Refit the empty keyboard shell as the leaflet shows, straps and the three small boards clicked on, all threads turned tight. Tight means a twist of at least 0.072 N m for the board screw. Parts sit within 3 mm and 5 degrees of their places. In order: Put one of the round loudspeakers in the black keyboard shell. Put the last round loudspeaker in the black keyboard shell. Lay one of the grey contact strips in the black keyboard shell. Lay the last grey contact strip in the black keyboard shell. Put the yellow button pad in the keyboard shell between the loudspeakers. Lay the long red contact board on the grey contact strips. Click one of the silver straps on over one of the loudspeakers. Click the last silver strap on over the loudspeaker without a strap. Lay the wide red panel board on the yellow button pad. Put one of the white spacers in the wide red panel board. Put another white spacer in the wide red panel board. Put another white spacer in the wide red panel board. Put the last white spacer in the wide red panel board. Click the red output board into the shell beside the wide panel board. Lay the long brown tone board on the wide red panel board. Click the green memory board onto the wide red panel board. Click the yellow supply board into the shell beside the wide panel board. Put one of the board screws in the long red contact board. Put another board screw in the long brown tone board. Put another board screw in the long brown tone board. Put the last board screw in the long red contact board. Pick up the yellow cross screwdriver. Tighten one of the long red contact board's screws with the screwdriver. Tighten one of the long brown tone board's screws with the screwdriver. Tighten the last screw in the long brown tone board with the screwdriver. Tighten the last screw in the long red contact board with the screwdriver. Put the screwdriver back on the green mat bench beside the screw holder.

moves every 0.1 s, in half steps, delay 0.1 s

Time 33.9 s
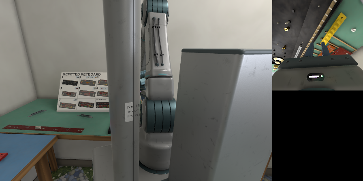C518 R512594457516598512436501577026e515468395

R374504564505418497500
R377510560505420497500
R387530555504428499500
R403548547504438499500
R437560530504460501500
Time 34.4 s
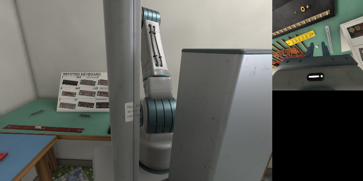C518 R481598472505597524402501519026e509477407

R468556516504480501500
R493534504
hold
R502502499499500502500
hold
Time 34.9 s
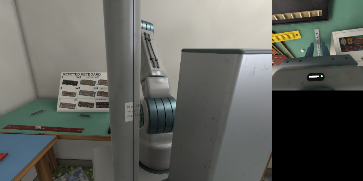C518 R475607475502597526400500505026e506482412

hold
hold
R497508497
R495518495
R495526495
